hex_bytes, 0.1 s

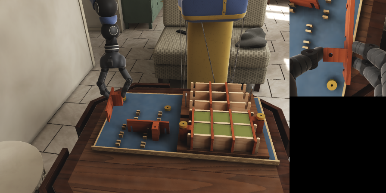R -179 621 944, -2 94 -35, -100 0 6, 44, tips 0 -34 176, 15 33 178, -15 32 178. Camera 1493, -5 57 82, 100 8 0

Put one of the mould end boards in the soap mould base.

8487447297FF80E81DCED800800800800800800800800800
